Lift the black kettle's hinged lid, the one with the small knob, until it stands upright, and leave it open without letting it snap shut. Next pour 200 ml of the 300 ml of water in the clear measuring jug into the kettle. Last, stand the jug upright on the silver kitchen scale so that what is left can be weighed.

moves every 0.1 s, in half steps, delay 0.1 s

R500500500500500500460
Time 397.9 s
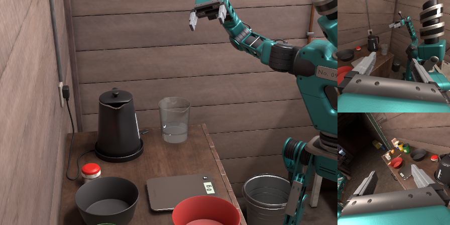C527 R527631665484531406408530526094e569672747 L624614578434528569573502569094e690665533

R491504499500500500460
R477510495499500503460
R459520490498502507463
R441530485497504509500
R427536481497504509500
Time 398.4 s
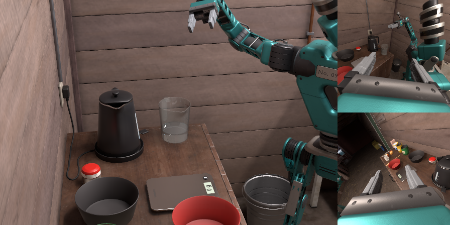C527 R520635664482530406407527526059e568673747 L624614578434528569573502569094e690665533

R416540480497504509500
R412544480495504512500
R409544478495504512500
R411542478495504512500
R411542478495504512500
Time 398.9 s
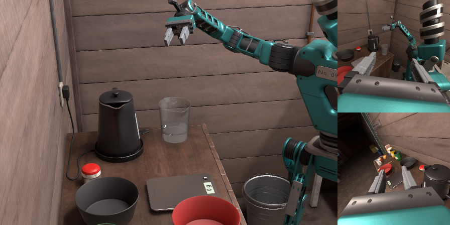C527 R497646658477524406406519528045e562674744 L624614578434528569573502569094e690665533

R410544480495504512500
R410544480495504512500
R411542478496506514500
R411542478496506514500
R410542480495504512500
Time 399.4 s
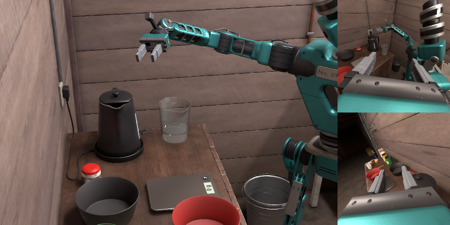C527 R472658652471517406405508531045e551673737 L624614578434528569573502569094e690665533

R410544480495504512500
R421542481497504509500
R434542483496504508500
R457538489498504507500
R480534496
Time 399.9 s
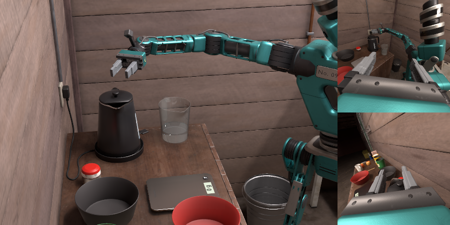C527 R452669648467511406406501533045e538669726 L624614578434528569573502569094e690665533

R496522501
R500508500
R500502500
hold
R500500500500500500495
R498508494
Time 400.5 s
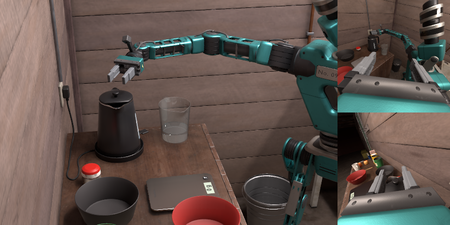C527 R449674647466511407406500534045e537669724 L624614578434528569573502569094e690665533

R495520483
R492530475
R490536474
R491536478
R495530483
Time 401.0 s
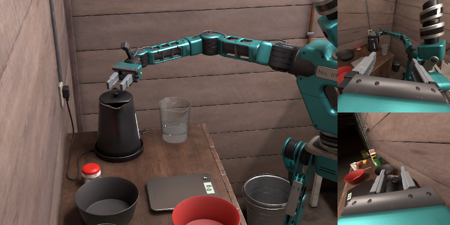C527 R448680643466511406406500534040e535668721 L624614578434528569573502569094e690665533

R497520490
hold
R500502500
R500500500500500500460
hold
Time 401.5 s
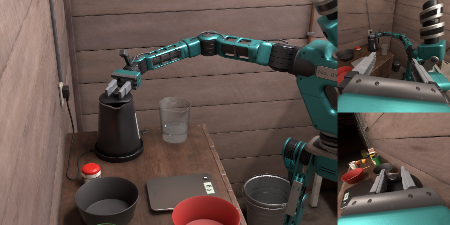C527 R447685640466511407406500534040e533667719 L624614578434528569573502569094e690665533

hold
hold
hold
hold
hold
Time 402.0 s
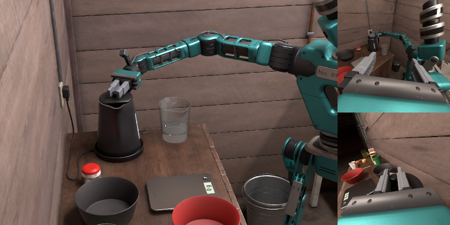C527 R447685640466511406406500534023e533667718 L624614578434528569573502569094e690665533

hold
R500498500494500502500
R500498500489500504500
R500498500487500504500
R500498500489500504500
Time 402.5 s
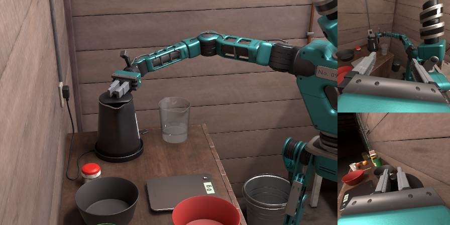C527 R447684640466505406406500534023e533667718 L624614578434528569573502569094e690665533

R500498500489500504500
R500498500487500504500
R500498500487500504500
R500498500483500505500
R500496500481500506500
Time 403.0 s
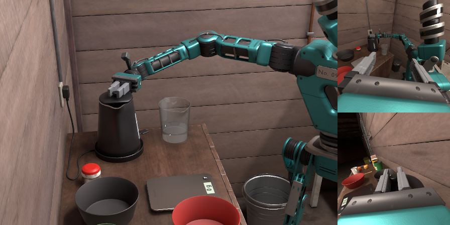C527 R447684640466498406406500534023e532667717 L624614578434528569573502569094e690665533

R502496499477498507500
R503498497477496507500
hold
hold
hold
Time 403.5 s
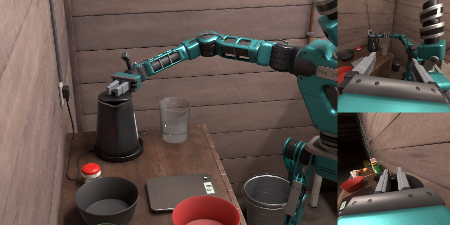C527 R446683641464493407407501536023e532667717 L624614578434528569573502569094e690665533

R510504493482494508500
R510504493476496510500
R506506492478496509500
hold
hold
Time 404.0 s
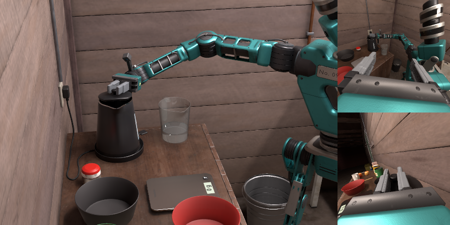C527 R447681641465485407406499535023e531667715 L625614578434528569573502569094e690665533

hold
R502516499495496497507
R502514499498496494500
R501510502503496489500
R501504502508498487500
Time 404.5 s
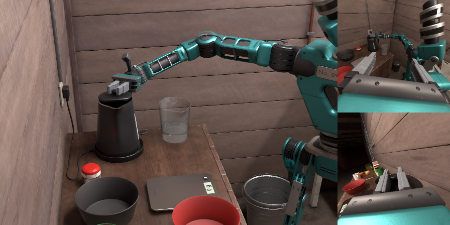C527 R447682641466487407406501534023e531667716 L624614578434528569573502569094e690665533

R500498506512498486500
R498494507515498487500
R499492509515498487500
R499492509513498488500
R499492509510498486500
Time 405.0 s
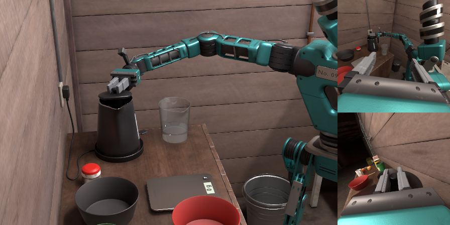C527 R447680641468502405406510532023e533667718 L624614578434528569573502569094e690665533

R499492509508500485500
R496488514497504484500
R495482518488508481500
R495480523482508476500
R495480525478508476500
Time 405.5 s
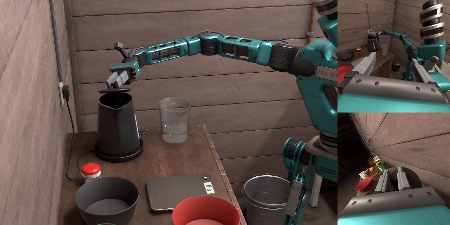C527 R446677645467505406409525533023e534667719 L624614578434528569573502569094e690665533

R495484525478506476500
R495486525479504473500
R495488529480502471500
R495488531480500471500
R495492531481498473500
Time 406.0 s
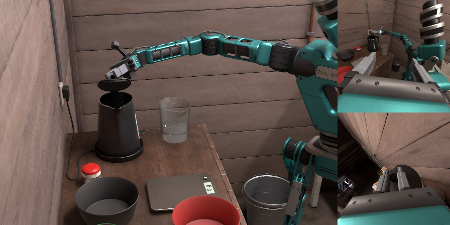C527 R445672651463493407419552528024e535668722 L624614578434528569573502569094e690665533

R495496531479496473500
R495498531479494473500
R495500531481492473500
R496504527483492474500
R497506524485492478500
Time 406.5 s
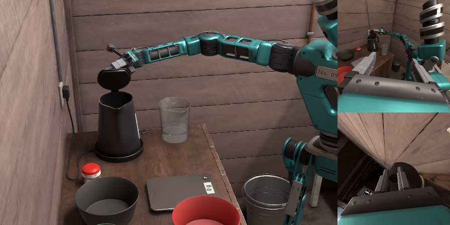C527 R443670659465482408434574511024e535668721 L624614578434528569573502569094e690665533

R499506517487492485500
R499506511493494490500
R501506504
R503506501501498496500
R502504499
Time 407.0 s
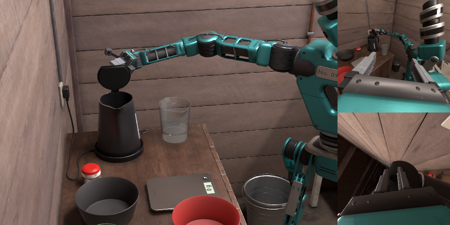C527 R443670663467477408441581501023e533667718 L624614578434528569573502569094e690665533

hold
R500500500500500500500
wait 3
R500500500500500500519
hold
hold
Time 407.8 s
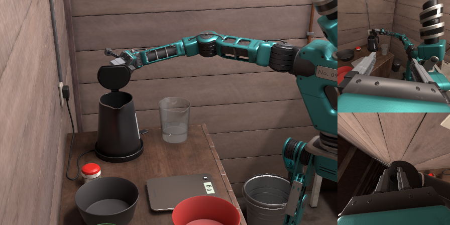C527 R442670663467477408442581501027e533667718 L624614578434528569573502569094e690665533

hold
hold
hold
R506506513502500499500
R512512532502500499504
R521518552503498501500
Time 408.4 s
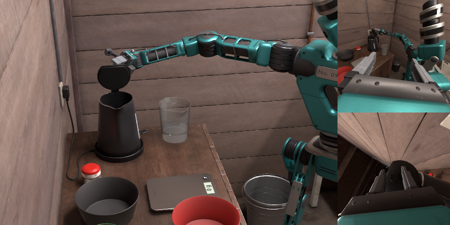C527 R443670664467478408442581502042e533668719 L624614578434528569573502569094e690665533

R529522560508496504500
R535530539516490510500
R541534510523486514500
R540534494528484516500
R540532494528484516500
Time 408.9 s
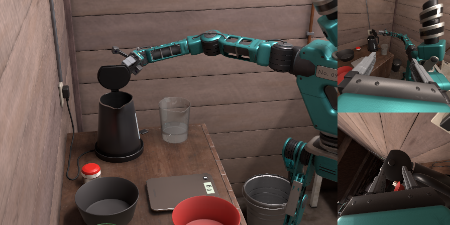C527 R450676674473484405438578505046e537669724 L624614578434528569573502569094e690665533

R536530495526484517500
R537528497524484517500
R535526497524484516500
R534526502524484516500
R534524502526482517500
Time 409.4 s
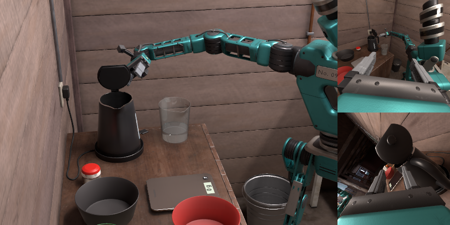C527 R462685673489508401424563514046e540668728 L624614578434528569573502569094e690665533

R533524504526482517500
R532522507524484517500
R530520507523482518500
R528520508522482516500
R528520508524482516500
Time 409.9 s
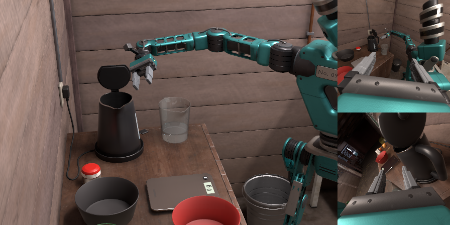C527 R470692675502531405412546513046e543667730 L624614578434528569573502569094e690665533

R526518511524482517500
R527516512524480517500
R525516513524480516500e506502505
R521514514522482516500e508504504
R519512515522482516500
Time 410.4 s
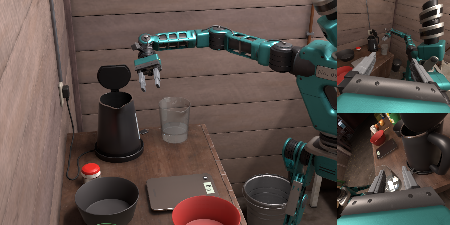C527 R478697678512553416405529505046e545667732 L624614578434528569573502569094e690665533

R521512514524480516500
R519514515524480516500
R516510518524480516500
R514508519524480516500
R516508516521480514500
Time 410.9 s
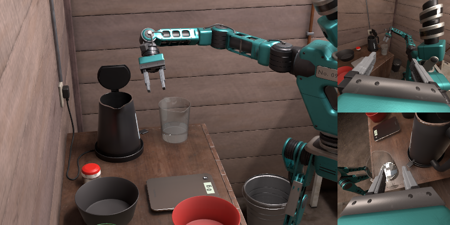C527 R483700682516572432401514492046e546666734 L624614578434528569573502569094e690665533

R514506517523480514500
R512504519523480514500
R510504518523480514500
R508504518523478514500
R508502518523478514500
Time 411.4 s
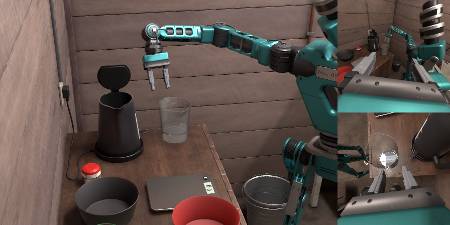C527 R486701687516587453403505475046e547665734 L624614578434528569573502569094e690665533

R507500517523480514500
R507504515523482512500
R505512515518484511500
R503522510511490507500
R501528504e501504502
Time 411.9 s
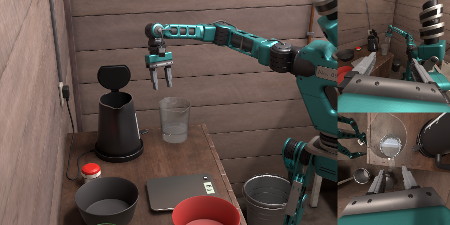C527 R488703691512596475409500458046e548663735 L624614578434528569573502569094e690665533

R500518500e501510502
R500506500500500500500e500504500
R500500500
hold
R499502498
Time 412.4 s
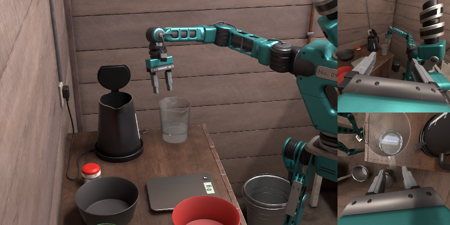C527 R488707692511597477410500457046e548664735 L624614578434528569573502569094e690665533

R503512497
R505524494
R506532492
R505538490
R505540490
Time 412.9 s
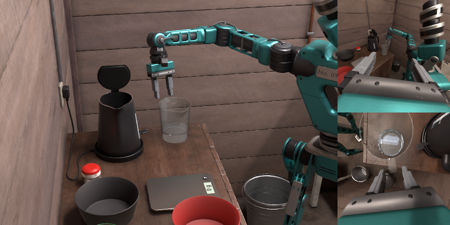C527 R489712690511597477410500457046e549664736 L624614578434528569573502569094e690665533

R505538490
R504532492
R503524495
R501512497
hold
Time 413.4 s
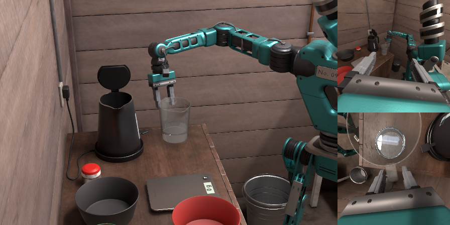C527 R490721688511597477410500457046e549664736 L624614578434528569573502569094e690665533

R500500500
R500500500500502500460
R500500500500502500460
R500500500500500500460
R500500500500500500460
hold
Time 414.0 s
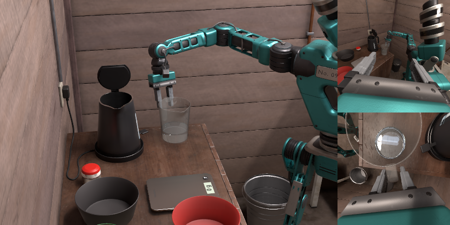C527 R490721688511597477410500457032e549664736 L624614578434528569573502569094e690665533

hold
hold
hold
R504500501500506500500
R509500503500512500500
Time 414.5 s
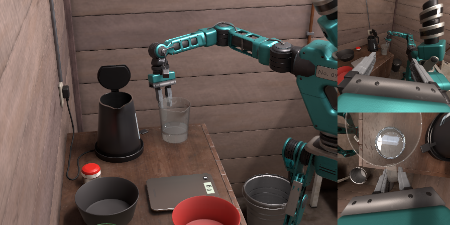C527 R490721688511597477410500457026e549664736 L624614578434528569573502569094e690665533

R514500506500520500500
R519500507500528500500e528502521
R523500505500534500500e533504523
R527500504500536500500
R527500504500538500500
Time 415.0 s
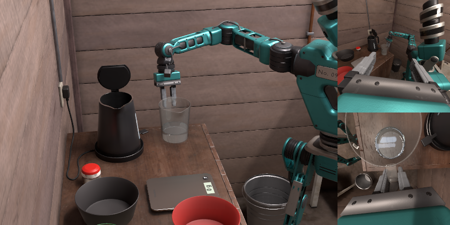C527 R495721690506597475403500478026e555664740 L624614578434529569573502569094e690665533

R528500502500538500500
R527500500500538500500
R527498498500538500500
R526500496500536500500
R527500493498536501500
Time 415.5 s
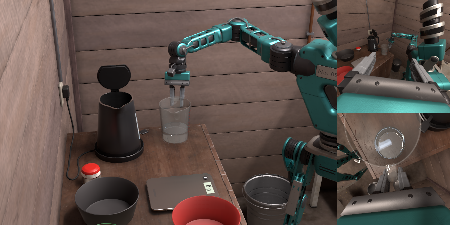C527 R502721690496597475401500514026e565661746 L624614578434528569573502569094e690665533

R527498492498538501500e529498512
R524500490499538498500
R522498491499534498500
R520498491499530498500
R514500491500522500500
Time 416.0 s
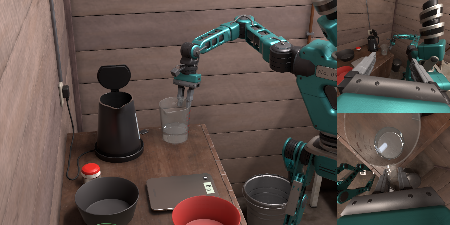C527 R509721688488597477411500546026e571660748 L624614578434528569573502569094e690665533

R509500495500514500500
hold
hold
hold
R500498500500502500516
